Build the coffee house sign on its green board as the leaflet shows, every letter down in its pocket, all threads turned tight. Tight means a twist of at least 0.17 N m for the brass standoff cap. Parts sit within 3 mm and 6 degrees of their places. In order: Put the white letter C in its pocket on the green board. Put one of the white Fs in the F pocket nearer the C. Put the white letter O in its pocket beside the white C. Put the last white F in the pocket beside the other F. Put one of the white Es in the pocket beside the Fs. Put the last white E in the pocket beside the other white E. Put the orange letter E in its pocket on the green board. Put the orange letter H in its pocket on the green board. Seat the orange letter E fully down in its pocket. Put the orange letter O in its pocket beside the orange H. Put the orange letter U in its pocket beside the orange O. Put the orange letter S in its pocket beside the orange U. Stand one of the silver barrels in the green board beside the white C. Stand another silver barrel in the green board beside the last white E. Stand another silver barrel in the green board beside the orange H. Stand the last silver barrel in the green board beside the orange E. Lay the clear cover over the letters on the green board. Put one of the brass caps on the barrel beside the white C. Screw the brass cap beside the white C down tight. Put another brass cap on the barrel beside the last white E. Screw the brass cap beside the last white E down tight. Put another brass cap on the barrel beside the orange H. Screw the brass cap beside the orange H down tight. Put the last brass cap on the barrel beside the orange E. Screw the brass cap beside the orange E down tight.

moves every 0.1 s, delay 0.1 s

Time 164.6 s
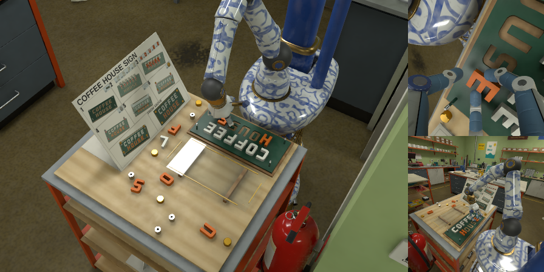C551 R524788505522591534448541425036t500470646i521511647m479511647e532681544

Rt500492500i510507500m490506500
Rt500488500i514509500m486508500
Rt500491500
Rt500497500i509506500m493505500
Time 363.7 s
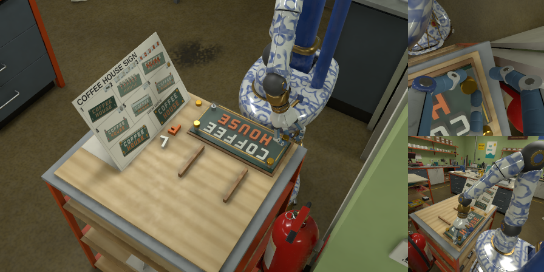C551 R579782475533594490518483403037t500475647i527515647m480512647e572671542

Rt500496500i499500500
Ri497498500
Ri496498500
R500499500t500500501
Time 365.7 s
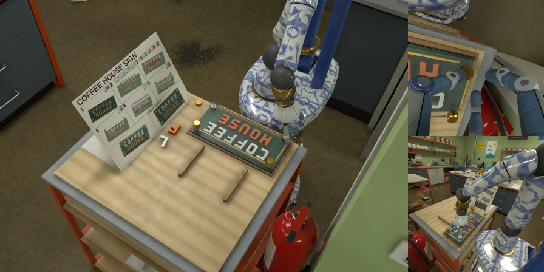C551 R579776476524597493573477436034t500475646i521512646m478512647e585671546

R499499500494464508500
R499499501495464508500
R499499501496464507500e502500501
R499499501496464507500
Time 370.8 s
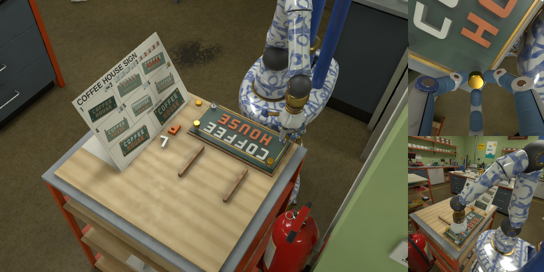C551 R577783477501600500557499582025t500480647i518510647m482511647e573671542

R500500501500504500500t500499500i499500500m504498500
R500500501500512500500t500501499i498499499m501500499
R500500500500522500500t500507497i492496496m506496497
R500500500500535500500t500512496i488493494m511494494
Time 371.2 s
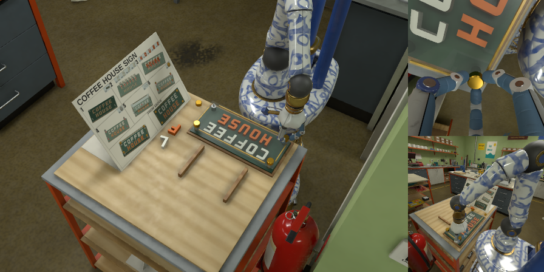C551 R577783477500600500567500574023t500480647i517509647m484510647e573671542

R500500500500546500500t500510496i489494495m509494495
R500500500500551500500t500510495i488493494m511493494
R500500500500553500500t500511495i487492493m512492494
R500500500501553500500t500513494i485491492m513491492e504500500
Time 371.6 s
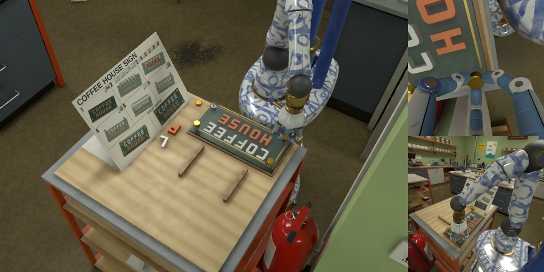C551 R577783477500600500599500514020t500482646i516509646m485509646e573671542

R501500501501553500500t500514494i483491491m515490492
R501500501501555500500
R500500500500554501500i485491492e504500500
R500500500500553501500m516491491
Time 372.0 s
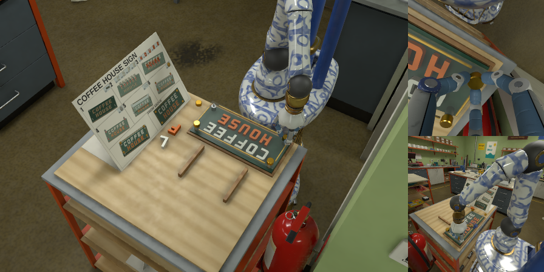C551 R577783477500600501580500439019t500482646i515509646m484508646e573671541

R501500500500555500500
R500500500500554500500e504500500
R500500501501553500500
R501500500501558501500
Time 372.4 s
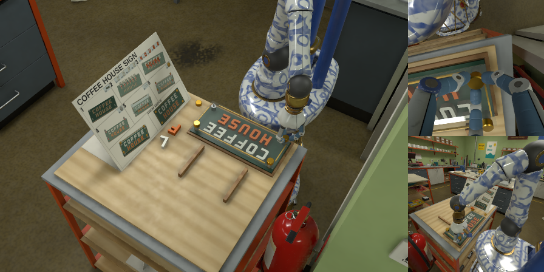C551 R577783477500600501517501401019t500482647i515509646m485509646e574671541

R501500500500555501500
R501500500500553500500
R501500500500552500500
R501500500500552501500
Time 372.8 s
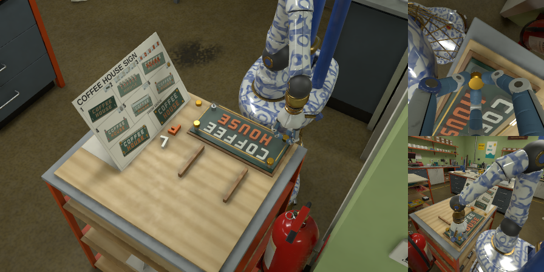C551 R577783477500600501437501422019t500482647i515509646m485509646e574671541

R501500500500553500500
R500500500500553500500
R500500500501552500500i485489491m515490491
R501500500501552500500
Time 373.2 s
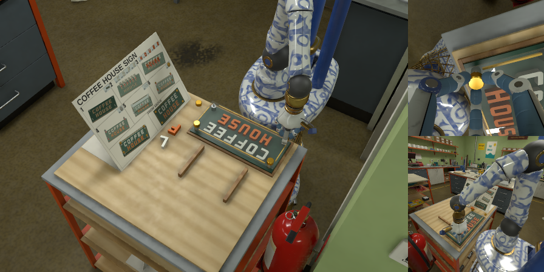C551 R577783477500600501400500490019t500483647i515509647m485509646e574671541

R501500500500553501500
R500500500500553501500
R500500500500553500500
R500500500500552500500
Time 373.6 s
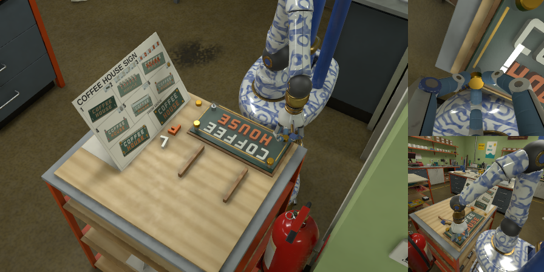C551 R577783477500600501424500565019t500483647i515509647m485509646e574671541

R500500500500549500500
R501500500500537500500
R500500500501523500500
R500500500501516500500e509501499
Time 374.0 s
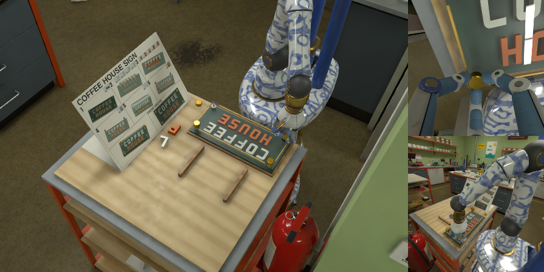C551 R577783477501600500477500597019t500482647i516509647m485509646e574670542

R500501501501514500500t500511495i487492493m511491494e521501500
R500500501500512500500i488492494e525501501
Rt500512494i486492493m512491493
Rt500514494i485491492m515490492
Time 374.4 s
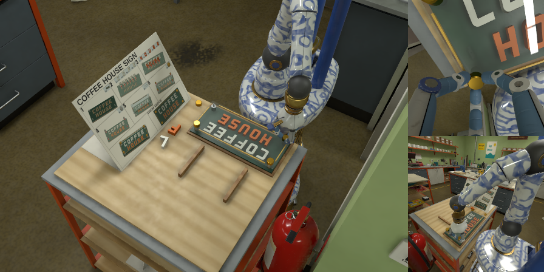C551 R577783477501600501493499600019t500482647i516509646m485508646e579671541

Rt500514493i484490491
R500500500t500511495i488492494m511493494
Rt500505498i495496498m505497498
R500500500500498500500t500499500i500500501m500500499e503500501
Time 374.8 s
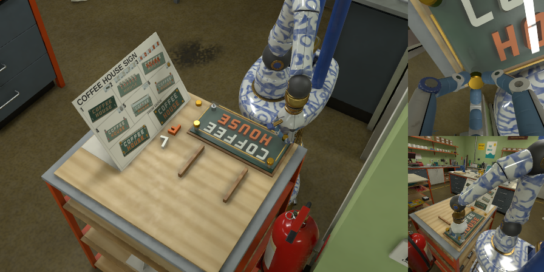C551 R577783477501600501494499600019t500482647i516509647m485508646e581671541

R500500500500489500500t500499500i501500500m499500500e506501501
R500500500500478500500t500498500i501501500m499500500e500500501
R500500500499465500500t500498500i502501499m499501500
R500500500499453499500t500496500i503501499m497502500
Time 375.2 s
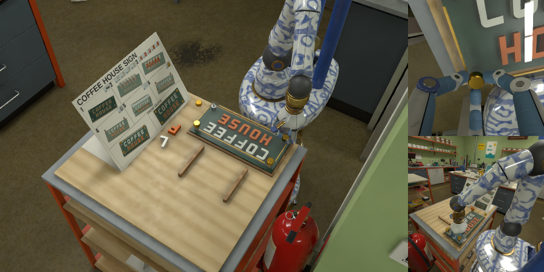C551 R577783477500600501470500596024t500480647i517511647m483509646e582671541

R500500500499448499500i504501499
R501500500499446500500i503501500
R500500500499446500500m499501500
R499500500500446500500m499501500
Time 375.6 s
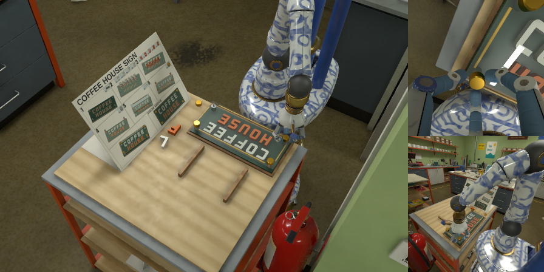C551 R577783477500600500411500546031t500476647i521512646m480511646e575671542

R500500500500447500500m499501500
R500499500500446499500
R499499500499446499500
R500500500499447499500
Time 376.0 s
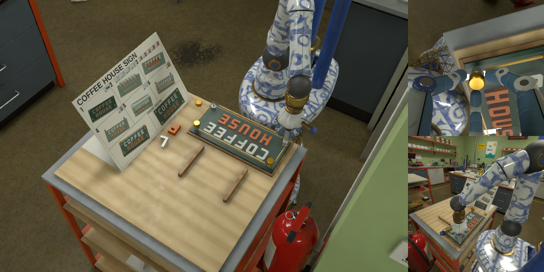C551 R577783477501600500406501467032t500476647i521512646m479512646e575671542

R500500500500447500500
R500500500500446500500
R500500500499446499500
R500500500499446499500
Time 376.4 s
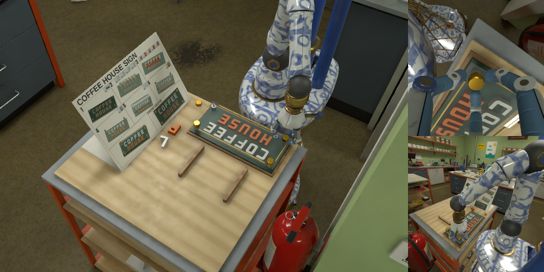C551 R577783477501600500459501409032t500476647i521512646m479512646e575671541

R500500500500446500500
R500500500500446500500
R500499500499446500500
R500499500499447500500
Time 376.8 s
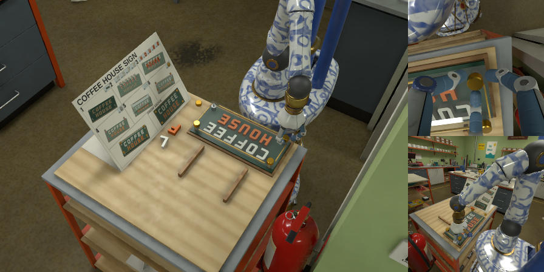C551 R577783477501600501538500408032t500476647i521512646m479512646e575671541

R500500500500447500500
R500500500500446500500
R500500500499446499500
R500500501499446499500
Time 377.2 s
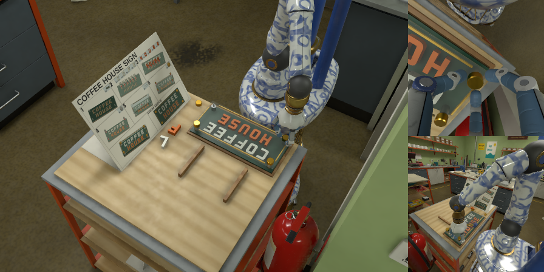C551 R577783477501600501594500465032t500476647i521512646m479512646e575671541

R500500500500447500500
R500500500500447500500
R500500500499446500500
R500500500499446500500
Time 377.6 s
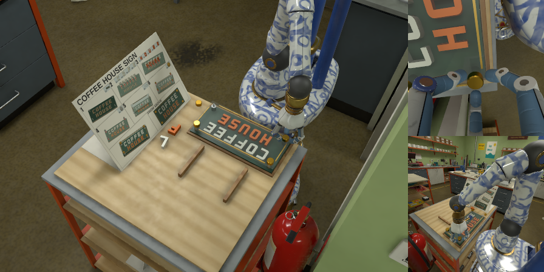C551 R577783477501600501590499544032t500476647i521512646m479512646e575671541

R500500500499446500500
R500500500499447499500
R499499500500457499500
R500499500500471500500
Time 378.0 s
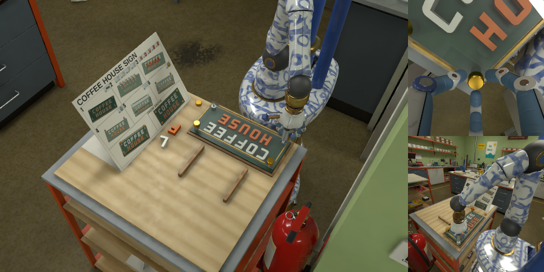C551 R577783477501600501532499595032t500476647i521512646m479512646e574671541

R500500500499483500500
R500500501499492500500
hold
hold
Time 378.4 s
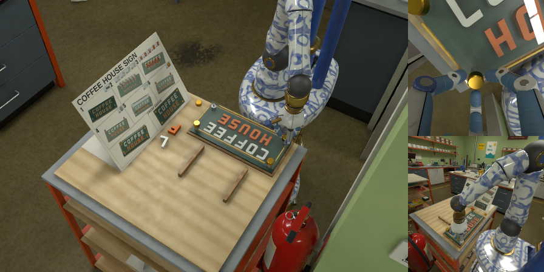C551 R577783477500600500510500600032t500476647i521512646m479512646e574671542

R499500499500502500500t500502500i499500500m501500500
Rt500506500i496498500m504498500
R500500499500503500500
R500500500500505500500t500506500i496498500m504498500
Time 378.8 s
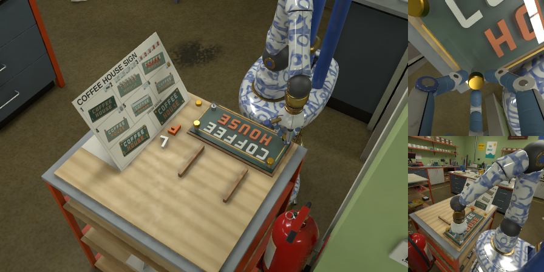C551 R577783477500600500512500599027t500480647i519511647m481511647e574671542

R500500500500513500500t500506500i496498500m504498500
R500500500500524500500t500501499i499500500m504498500
R500500500501537500500t500505498i495498498m504497498
R500500501501548500500t500509495i489494494m509494494
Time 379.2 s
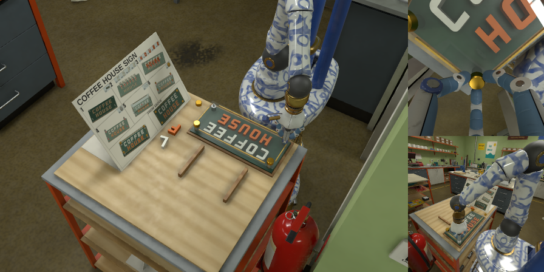C551 R577783476500600500539500592022t500482647i518510647m484510647e574671542

R500500501501553500500t500514493i483491491m514490491
R500500501500554500500t500515493i483491491m514491492
R500500500501555500500t500514493
R500500500501555500500
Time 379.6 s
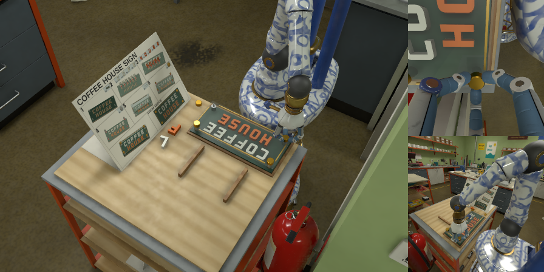C551 R577783477501600500593499537019t500483647i516509646m485509646e574671541

R501500500501554500500
R501499501500554500500
R501499500500554500500
R501500500501554500500
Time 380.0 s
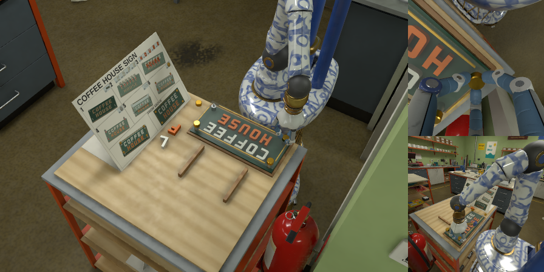C551 R576783477501600500590499457019t500483647i516509646m485508646e574671541

R501500500501554500500
R501499500500554500500
R501499500500554500500
R501500499500554500500
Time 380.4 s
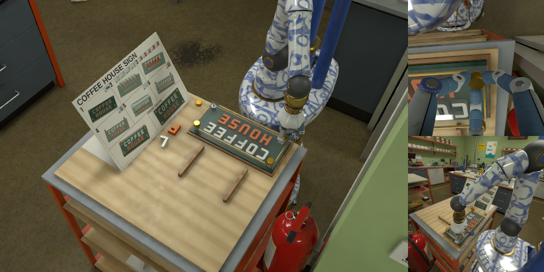C551 R577783477500600500530500405019t500483647i516509646m485508646e574671541

R501500499500554500500
R501499499500554500500
R500499499500554500500
R500500499500554500500
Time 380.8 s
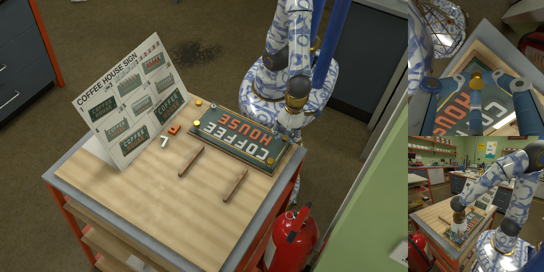C551 R577783477500600500451500413019t500483647i516509646m485508646e574671541

R500500499500554500500
R500499499500554500500
R500499499500554500500
R500500499500554500500
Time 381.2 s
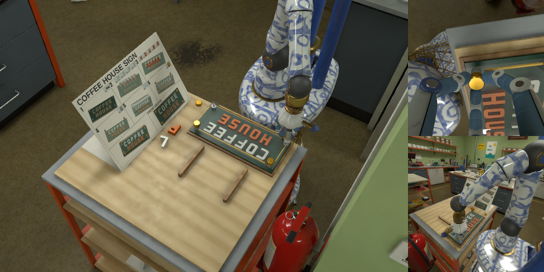C551 R577783477500600500403500476019t500483647i516509646m485508646e574671541

R500500499500554500500
R500500499500554500500
R499500499501554500500
R499500500501555500500i485490492m515492492
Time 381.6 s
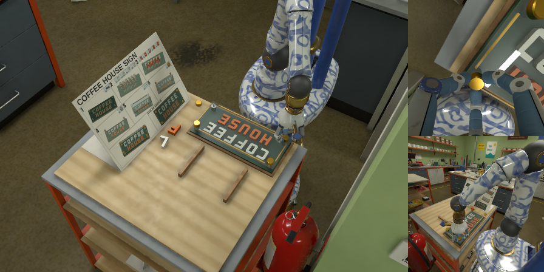C551 R577783477500600500416500554019t500483646i516509646m485509646e574671541

R499500500500554500500e504500500
R499499500500550501500
R500500500500541501500
R500501501501522500500
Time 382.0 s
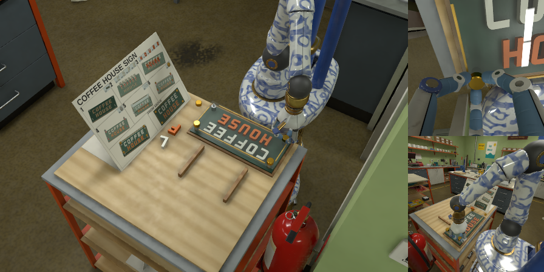C551 R577783477500600500476500597019t500483646i516509646m485509646e575671541

R499501501501511500500e515501498
R499500500500509500500e520501500
R500499500500509500500
R499500501500510500500
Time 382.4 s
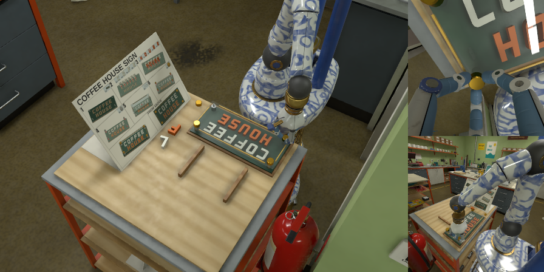C551 R577783476501600500495500600019t500483646i516509646m485509646e580671541

R499500501500508500500
R499500501500504501500
hold
hold
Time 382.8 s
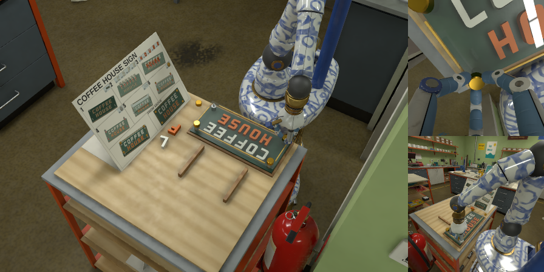C551 R577783476500600500505500600019t500483646i516509646m485509646e585671541

R499500501500498499500t500511495i487492492m513492493e503501500
R500500501500495500500t500505498i494496497m505497497e506501500
R499500500500486500500t500499500i501500500m500501500e508502499
R499500500500474500500t500499500i501500500m499501500e509502499
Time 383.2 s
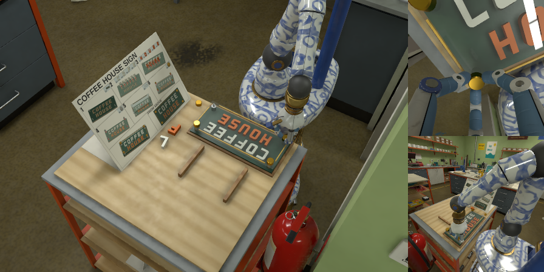C551 R577783477500600500499500600020t500482647i516509646m484508646e587672541

R500500500500460500500t500499500i502500500e497500500
R500500501500450500500t500498500i502501500m499501500
R500500500500447500500t500496500i504502500m497503500
R500500500500446500500t500496499i503502500
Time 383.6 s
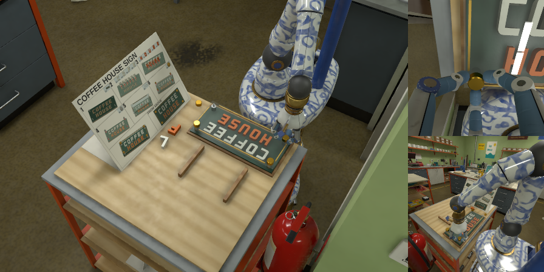C551 R577783477500600500440500580025t500480647i518510646m482510646e584672541

R501499500500446500500i502501500m499501500
R500499500500446499500
R500500500500446499500t500499500m499500500
R500500500500446500500m499500500
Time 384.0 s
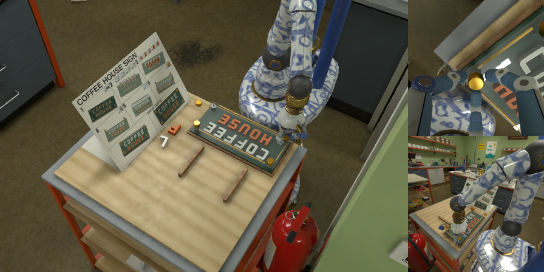C551 R577783477500600500401500511031t500476646i521512646m480511646e577671541

R500500500500446500500
R500500500500446500500
R500500500500446500500
R500499500500447500500
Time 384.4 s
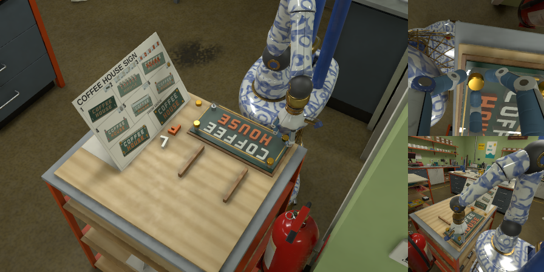C551 R577783477499600500425499434032t500476646i521512646m479511646e576671541

R500499500500446499500
R500500500500446499500
R500500500500446500500
R500500500500446500500
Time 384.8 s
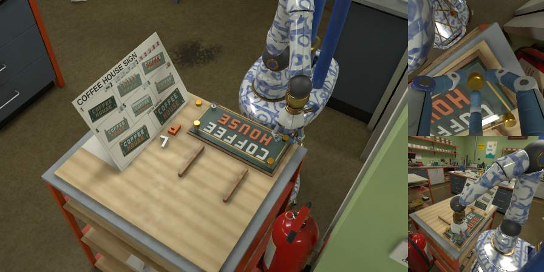C551 R577783477500600500496500400032t500476646i521512646m479511646e575671541

R499500500500446500500
R499500500500446500500
R500500500500446500500
R500500500500445500500
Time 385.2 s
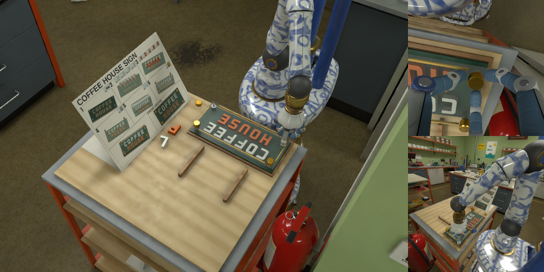C551 R577783477500600500570500429032t500476646i521512646m479511646e575671541

R500499500500446500500
R500499500500446500500
R500500500500446500500
R500500500500446500500
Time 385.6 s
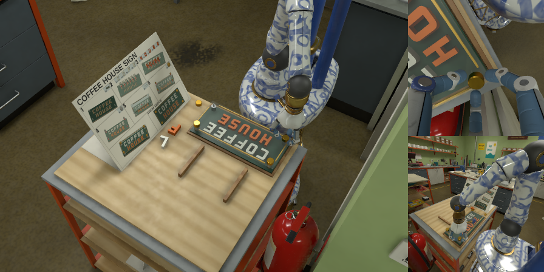C551 R577783477500600500600500503032t500476646i521512646m479511646e574671541

R500500500499446500500
R500500500499446500500
R500500500500446500500
R500500500500449500500
